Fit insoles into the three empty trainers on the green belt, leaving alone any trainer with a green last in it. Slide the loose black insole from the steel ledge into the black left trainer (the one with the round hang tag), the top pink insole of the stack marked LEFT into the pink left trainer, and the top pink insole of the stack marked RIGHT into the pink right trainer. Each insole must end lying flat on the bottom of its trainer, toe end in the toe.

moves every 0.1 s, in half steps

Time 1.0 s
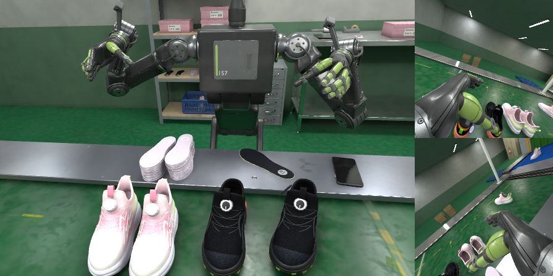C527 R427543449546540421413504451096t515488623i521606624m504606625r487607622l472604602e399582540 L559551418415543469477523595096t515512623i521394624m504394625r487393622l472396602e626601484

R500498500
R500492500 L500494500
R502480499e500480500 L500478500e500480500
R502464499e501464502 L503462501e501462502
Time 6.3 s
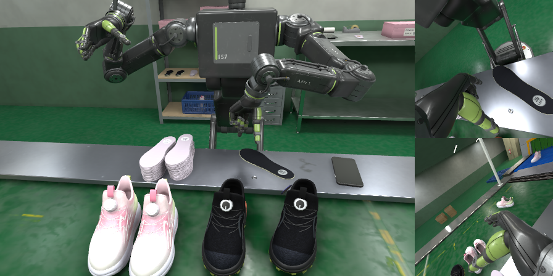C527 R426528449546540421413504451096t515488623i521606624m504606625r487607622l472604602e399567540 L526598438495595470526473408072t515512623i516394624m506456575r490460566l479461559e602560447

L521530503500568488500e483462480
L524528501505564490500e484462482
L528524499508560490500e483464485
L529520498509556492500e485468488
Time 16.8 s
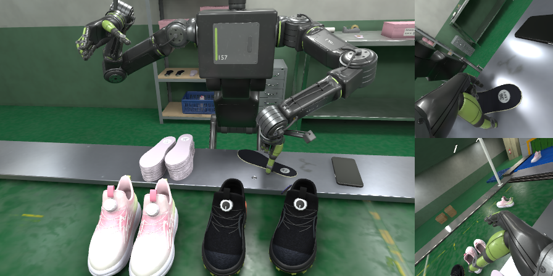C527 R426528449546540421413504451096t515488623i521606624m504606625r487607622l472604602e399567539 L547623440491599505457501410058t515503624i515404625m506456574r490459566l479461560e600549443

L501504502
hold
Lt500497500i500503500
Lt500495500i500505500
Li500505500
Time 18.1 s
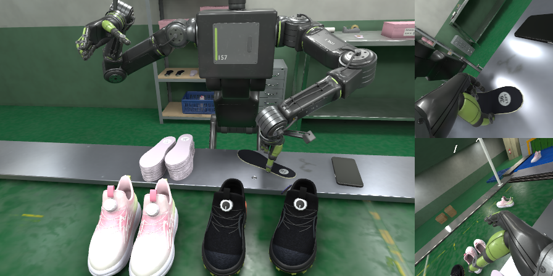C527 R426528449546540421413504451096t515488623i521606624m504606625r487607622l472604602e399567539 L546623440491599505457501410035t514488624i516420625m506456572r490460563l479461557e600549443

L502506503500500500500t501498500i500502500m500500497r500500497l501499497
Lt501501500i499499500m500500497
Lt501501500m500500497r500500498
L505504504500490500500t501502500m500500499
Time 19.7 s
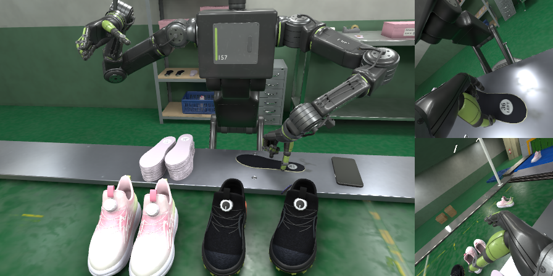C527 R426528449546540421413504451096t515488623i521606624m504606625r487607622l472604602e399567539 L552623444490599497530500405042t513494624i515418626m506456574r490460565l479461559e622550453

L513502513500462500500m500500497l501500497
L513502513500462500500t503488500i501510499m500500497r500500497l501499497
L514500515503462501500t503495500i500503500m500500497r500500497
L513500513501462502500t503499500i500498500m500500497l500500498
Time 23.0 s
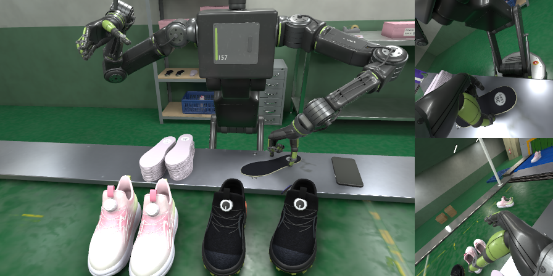C527 R427528449546540421413504451096t515488623i521606624m504606625r487607622l472604602e399567539 L555623447492599493559499419042t515492624i515415625m506457574r490460566l479461559e632550462

hold
Lt501499500
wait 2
L503494501t501499501
L502488499501502502500
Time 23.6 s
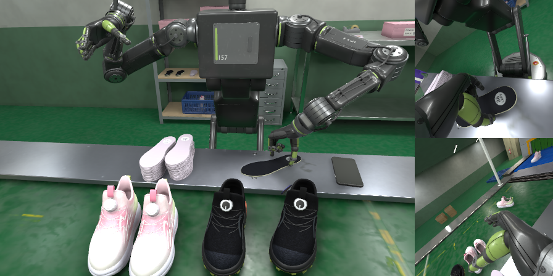C527 R427528449546540421413504451096t515488623i521606624m504606625r487607622l472604602e399567539 L555622447492599494559500419041t515491625i515415625m506457574r490460566l479461559e633550462

L498490494501508502500
L496496490501514502500
L497502492500510500500t499501499
L501504497
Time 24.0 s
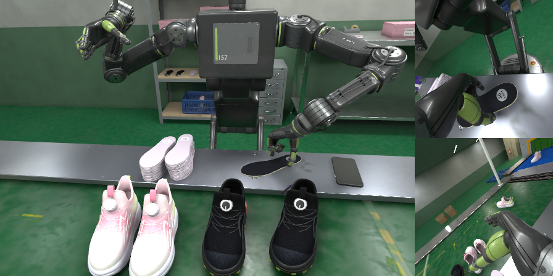C527 R426528449546540421413504451096t515488623i521606624m504606625r487607622l472604602e399567539 L555622446491599495553500415041t515491625i515415625m506457574r490460566l479461559e630551460

hold
hold
L501500502
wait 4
L501500502
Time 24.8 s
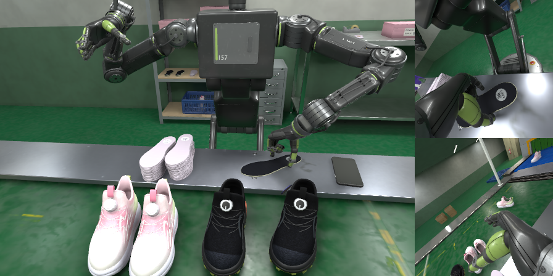C527 R427528449546540421413504451096t515488623i521606624m504606625r487607622l472604602e399567539 L555623446491599494553500415042t515492624i515415625m506457574r490460566l479461559e630551460

L501502502
L503504501
L503504501
L501504502
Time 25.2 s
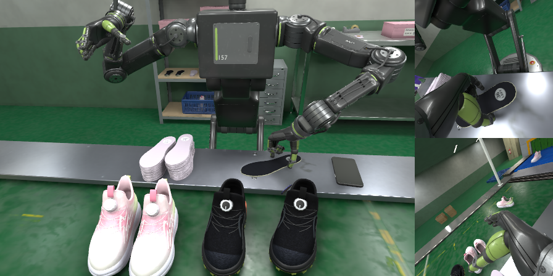C527 R427528449546540421413504451096t515488623i521606624m504606625r487607622l472604602e399567539 L555623446491599494553500415042t515492624i515415625m506457574r490460566l479461559e630551460

L501498502
hold
hold
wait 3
L501498509500488500500
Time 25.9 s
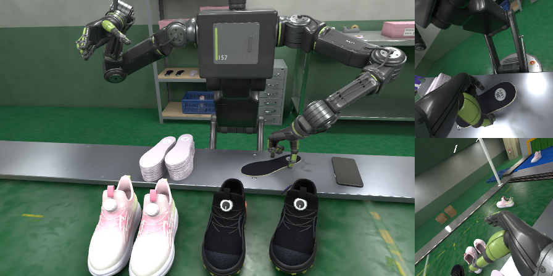C527 R427528449546540421413504451096t515488623i521606624m504606625r487607622l472604602e399567539 L555623446491599494553500415042t515492624i515415625m506457574r490460566l479461559e630551460

L500498514500476500500
L500500519500470500500
L502500518500470500500
L502498518500470500500
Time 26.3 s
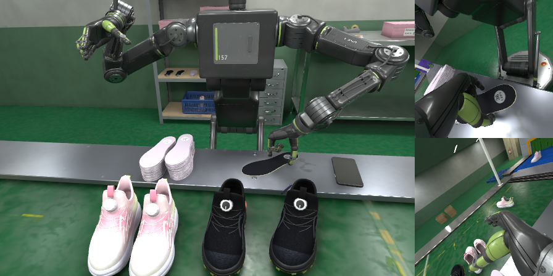C527 R427528449546540421413504451096t515488623i521606624m504606625r487607622l472604602e399567539 L555623449493599493571500430042t514492624i515415625m506457574r490460566l479461559e635551465

L500498519500470500500
L500500519500470500500
L500500519500470500500
L500500519500468500500
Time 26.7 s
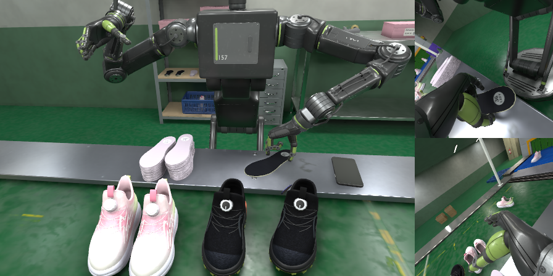C527 R427528449546540421413504451096t515488623i521606624m504606625r487607622l472604602e399567539 L554623453495599491586500448042t514492624i515415625m506457574r490460566l479461559e640550470

L498500520500464500500
L497500521500464500500
L495500522500464500500
L495500522500464500500e512492516
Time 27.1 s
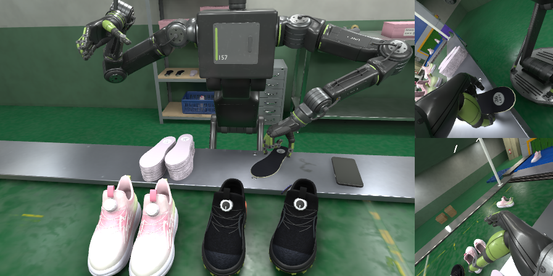C527 R427528449546540421413504451096t515488623i521606624m504606625r487607622l472604602e399567539 L554623458497599490596500474042t514492624i515415625m506457574r490460566l479461559e644549475

L496500524500464500500t501499501
L496500519500466500500
L495500518500468500500
L495500515500468500500t501499500
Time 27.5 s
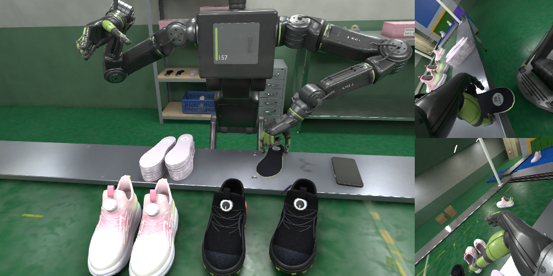C527 R427528449546540421413504451096t515488623i521606624m504606625r487607622l472604602e399567539 L552623462500599489600500499042t514492625i515415625m506457574r490460566l479461559e646549479

L495500515500470500500
L495500515500470500500t501498500i500504500
L495500515500472500500t501494500i500509500m500500497r500500498l500500498
L498500508500482500500r500500497l501500497
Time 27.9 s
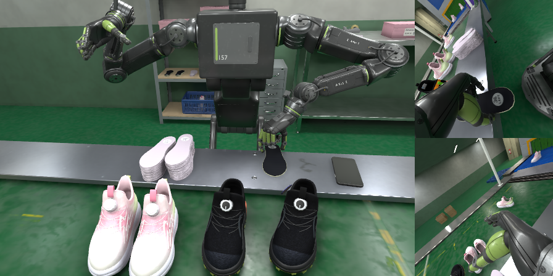C527 R427528449546540421413504451096t515488623i521606624m504606625r487607622l472604602e399567539 L551623465502599490598500518040t515491625i515417625m506456574r490460565l479461559e646553482

Lm500500497
Lm500500497r500500497l501499497
Lm500500497
hold
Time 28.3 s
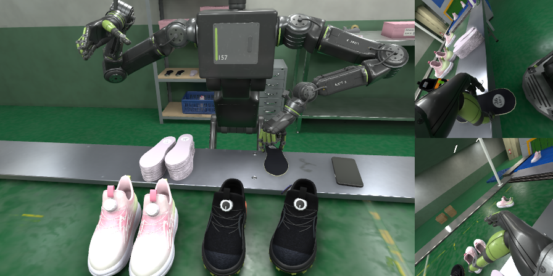C527 R427528449546540421413504451096t515488623i521606624m504606625r487607622l472604602e399567539 L551623465502599490598500521034t515487625i515420625m506456569r491460561l479460555e646554482

L503498505500510500500t500501500i501500500m500500501r499500500l500500501
L506496510500522500500t499507500i500493500m500500504r500500502
L509494514500528500500t500510500i500488500m500500505r500500502
L507494515500528500500t500509500m500500504r500500502l500500502
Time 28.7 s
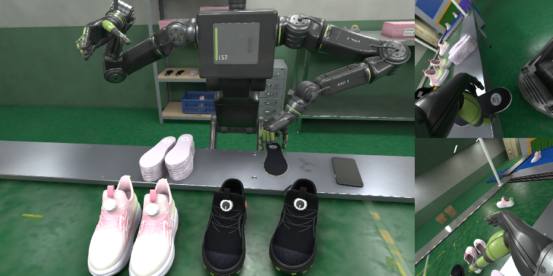C527 R427528449546540421413504451096t515488623i521606624m504606625r487607622l472604602e399567539 L552623467501599489600500505046t515494625i515412625m506457573r490460563l479460556e647551482

L503498512501526502500r500500502
L503504508501524502500r500500502l500500502
L502510503500516500500r500500502l500500502
L501514502
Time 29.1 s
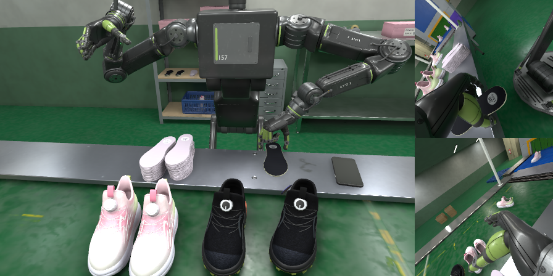C527 R427528449546540421413504451096t515488623i521606624m504606625r487607622l472604602e399567539 L553624469499599490600500490050t515498625i515409625m506457574r490460565l479460559e647550481

L500510500
Ll500501501
hold
Lt500495500i500506500
Lt500489500i500512500
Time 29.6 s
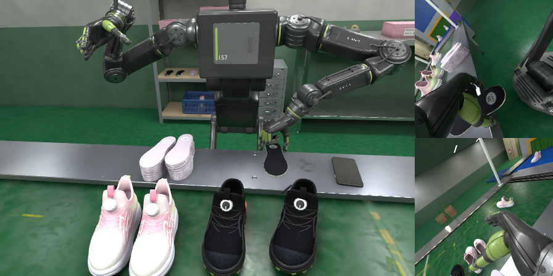C527 R427528449546540421413504451096t515488623i521606624m504606625r487607622l472604602e399567539 L553625469499599490600500490046t515495625i515412625m506457574r490460566l478461560e647550481

Lt500489500
Lt500492500i500505500
Lt500498500i500505500
Lt501487499i502517498m500500497r500500498l501499498
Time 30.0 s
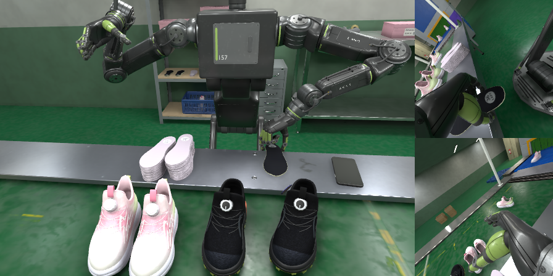C527 R427528449546540421413504451096t515488623i521606624m504606625r487607622l472604602e399567539 L553625469499599490600500490036t515489625i515419625m506457574r490460566l478461560e647550481

Lt502476496i503527495r500500497
Lt502472495i503526494m500500497l501500497
Li502517496m500500497r500500497l501500497
Lt500492499i500506500m500500497r500500497
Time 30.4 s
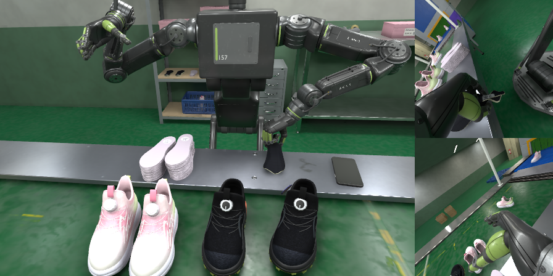C527 R427528449546540421413504451096t515488623i521606624m504606625r487607622l472604602e399567539 L553625468499599490600500490005t517468622i517441622m506456570r490460562l479461556e647550481

Lt499503501i499497502m500500497l500500498
Lt499505501i499496502m500500497r500500497l500500498
Lt499505501i499496501m500500497l500500498
Lt499499500i499502500m500500499r499499499l500499499
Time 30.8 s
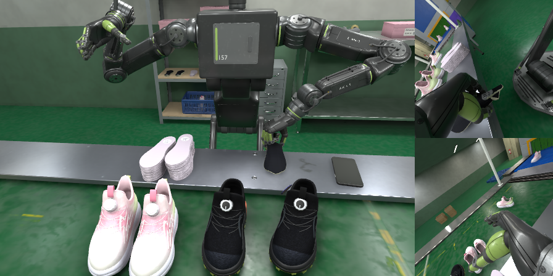C527 R427528449546540421413504451096t515488623i521606624m504606625r487607622l472604602e399567539 L553625469499599490600500490017t515477624i516434625m506456566r491460559l479460554e647550481

Lt500497500i499503500
Lt501497500i500503500m500500502r499499501l500500501
L499498498i500502500m500500503r500500502l500500502
Lt500498500m500500504r500500503
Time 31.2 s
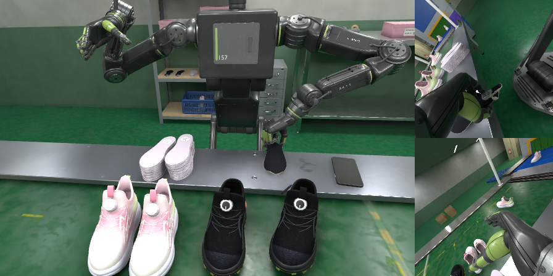C527 R427528449546540421413504451096t515488623i521606624m504606625r487607622l472604602e399567539 L552625468499599490600500490017t516477624i515433626m506457568r490459561l478460555e647551481

Lt500498500r500500503l501500502
Lt500499500i500502500m500500503l501501502
Lr500500502
L503500505500502500500m500500502
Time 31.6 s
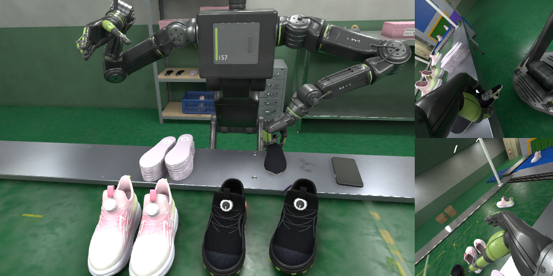C527 R427528449546540421413504451096t515488623i521606624m504606625r487607622l472604602e399567539 L552625468499599490600500490019t516478625i515432626m506457571r490459563l479461557e646551480

L504500514l500500501
L506498520500502500500m500500502r500500501
L508498521500504500500
L508500521
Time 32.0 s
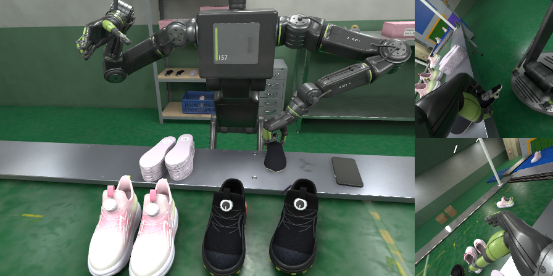C527 R427528449546540421413504451096t515488623i521606624m504606625r487607622l472604602e399567539 L554625472499599490599500488019t516478625i515432626m506457573r490460564l479461558e648550482

L506500520500502500500t499498499
L505500516500502500500
L503498508r500500501
hold
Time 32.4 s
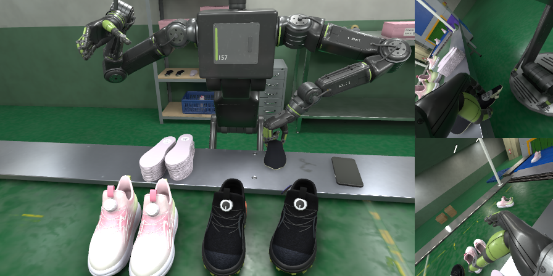C527 R427528449546540421413504451096t515488623i521606624m504606625r487607622l472604602e399567539 L555625475498599490599500487020t515479624i515432626m506457573r490460565l479461558e648550484

hold
hold
L500500493
L500500488
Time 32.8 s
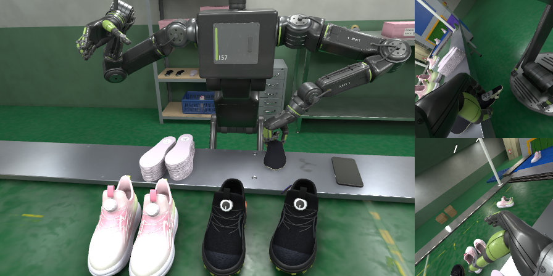C527 R427528449546540421413504451096t515488623i521606624m504606625r487607622l472604602e399567539 L554625474498599490599500487020t515479624i515432626m506457573r490460565l479461558e648550484

hold
L501498497500502500500t500498500i500502499
Lt500499500i500501500
Lt500501500i500499500
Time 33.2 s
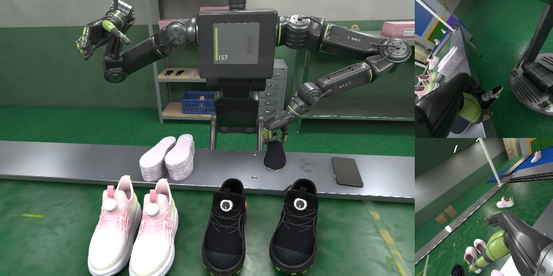C527 R427528449546540421413504451096t515488623i521606624m504606625r487607622l472604602e399567539 L554625473498599490599500486021t515480624i515431626m506457573r490460565l479461558e648550483

L500500500t500503500i500497500
Lt500505500i500495500
Lt500516500i500481499l500500501
Lt501526499i501470497m500500501
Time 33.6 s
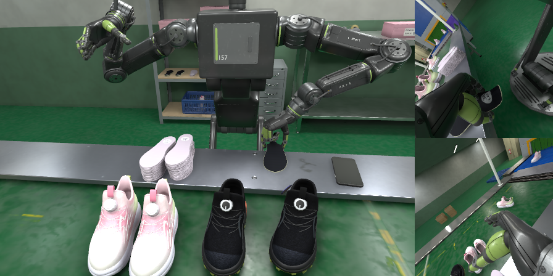C527 R427528449546540421413504451096t515488623i521606624m504606625r487607622l472604602e399567539 L554625473498599490599500486040t514492625i515417626m506457573r490460565l478461559e648550483

Lt501527497i502472496r500500501
Lt501511499i501489499
Lt500496500i500503501
Li499508502
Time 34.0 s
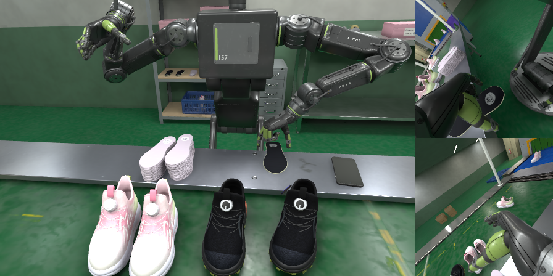C527 R427528449546540421413504451096t515488623i521606624m504606625r487607622l472604602e399567539 L554625473498599490599500486062t515506624i516401625m506457574r490460566l478461559e648550483

hold
Lt500498500
hold
hold
L498498489t500493500i500505500
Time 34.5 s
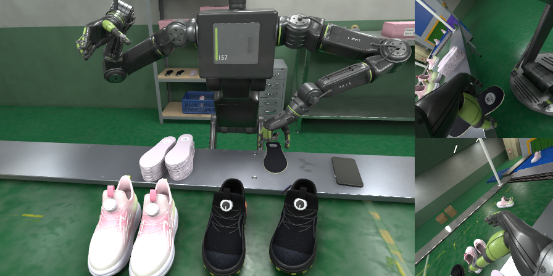C527 R427528449546540421413504451096t515488623i521606624m504606625r487607622l472604602e399567539 L554625473498599490599500486056t515502624i515405625m506457574r490460566l478461559e648550483

L496498479
L496498474t500493500i500505500
L495498477t500495500i500505500
L498498485t500492500i500508500m500500499r500500499
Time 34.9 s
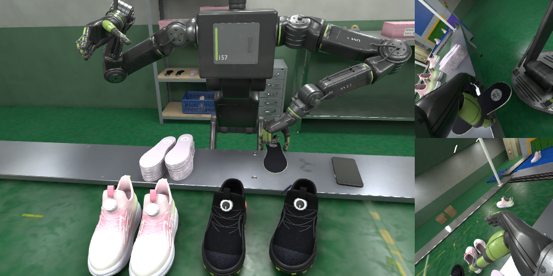C527 R427528449546540421413504451096t515488623i521606624m504606625r487607622l472604602e399567539 L553625468498599490599500486044t515494624i515412625m506457574r490460566l478461559e647550481

Lt500498500i500503500m500499500r500501500
Lr500501500
Lt500495500i500505500
Lt501483499i501517499m500500498r500499498l501500498
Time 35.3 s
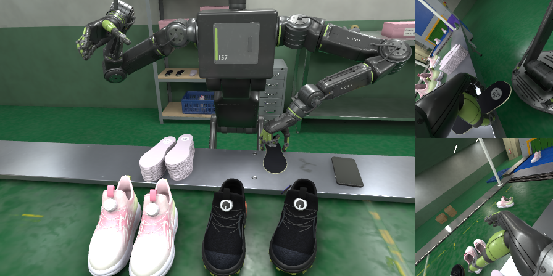C527 R427528449546540421413504451096t515488623i521606624m504606625r487607622l472604602e399567539 L553625468498599490599500486040t515490624i515416625m506456574r490460566l478461559e647550480

Lt501472496i502528496m500500497r500500497
Lt502469494i503531494m500500497r500500497l501500497
Lt502470494i503529494m500500497r500500497
Lt501478496i502520496m500500497r500500497l501500498
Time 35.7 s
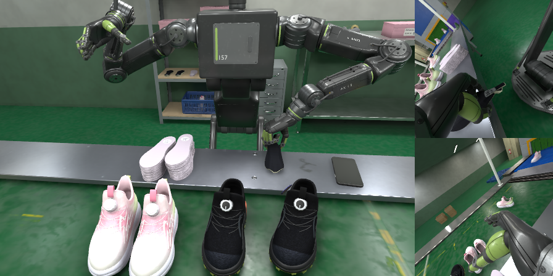C527 R427528449546540421413504451096t515488623i521606624m504606625r487607622l472604602e399567539 L553625468498599490599500486010t517471622i517437623m507456569r490460562l479461556e647550480

Lt500491499i500506500m500500497r500500497l500500498
Lt499502501i499496502m500500497r500500497l500500498
Lt499505502i499494502m500500497l500500498
Lt499505501i499495501r500499499l500499499
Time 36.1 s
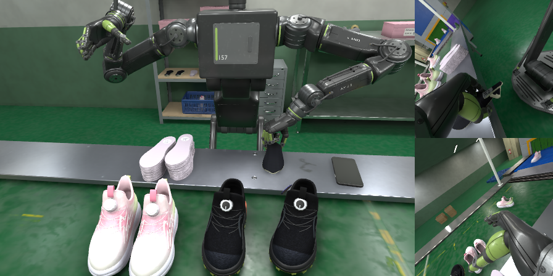C527 R427528449546540421413504451096t515488623i521606624m504606625r487607622l472604602e399567539 L553625468498599490599500486018t515476624i516430625m507456566r490460559l479461554e647550480

Lt500501500m500500501r500498500
L501500502t501500500i499500500l500499501
L502500506m500500503r499499502l500500502
L503498512t500499500i500500499m500500503r500500503
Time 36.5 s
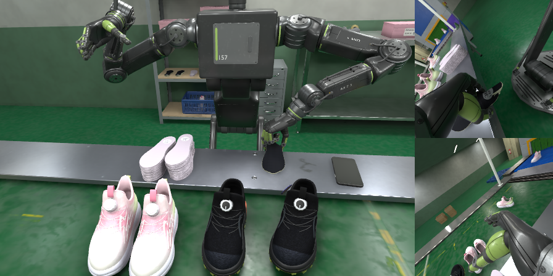C527 R427528449546540421413504451096t515488623i521606624m504606625r487607622l472604602e399567539 L553625469498599490599500486024t516480625i515427626m507456568r490459560l478460555e647550481

L502498515i501500500m500500503l500501502
L502500515t500499500m500500503r500501502l501501502
L502500511r500501502
Li500502500r500500501l500500501
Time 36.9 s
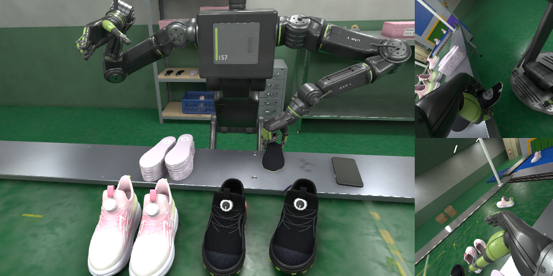C527 R427528449546540421413504451096t515488623i521606624m504606625r487607622l472604602e399567539 L554625471498599490599500486026t515481625i515425626m507456571r490460563l479461557e647550482

Lt500499500i500501500m500500499r500499500l500500499
Lt500501500i500499500r500499499
Lt500502500i500497500l500500499
Lt500504500i500496500
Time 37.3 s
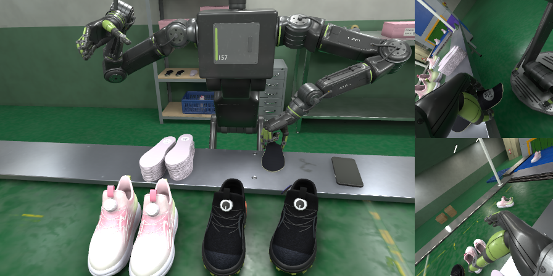C527 R427528449546540421413504451096t515488623i521606624m504606625r487607622l472604602e399567539 L554625471498599490599500486031t515484625i515421626m507456570r490459562l478461556e647550482

Lt500516499i500485499m500500502r500501501l500500502
Lt500517499i500484499m500500503r500500502
Lm500500503
Lt500502500i500499500m500500502r500500502l500500502
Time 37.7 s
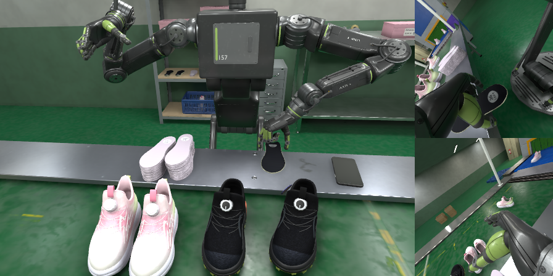C527 R427528449546540421413504451096t515488623i521606624m504606625r487607622l472604602e399567539 L554625471498599490599500486055t515501624i515405625m507456573r490459564l478461558e647550482

Lt500497500i500504500
hold
Li500502500m500500501
Lr500500501l501500500
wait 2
L500498504500504500500t500497500i500504500
